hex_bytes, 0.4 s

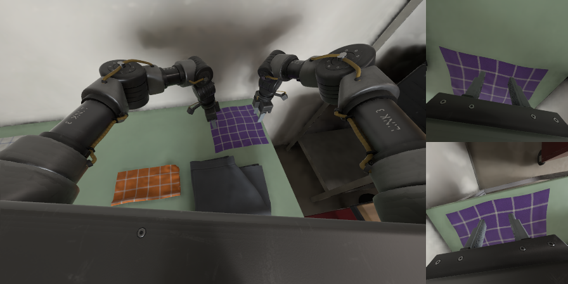R 235 589 530, 0 100 0, 16 0 -99, 50. L 4 589 491, 19 98 3, -16 1 99, 50. Base. Head 3 58. Camera 1452, 0 85 53, 100 0 0

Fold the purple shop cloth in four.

84A7CF9887F97FB7B58BD8147F898F7ED9CB7CE8B3800800800800800
